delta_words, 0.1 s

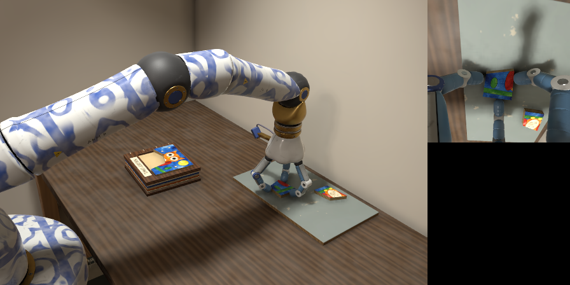R 168 579 874, 0 100 2, 97 -1 22, 51, tips 0 -34 136, 29 17 135, -29 17 136. Base. Camera 596, 1 46 89, 100 -1 0

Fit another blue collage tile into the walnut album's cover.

R down 2 close 4t500502498i499499498m502498498
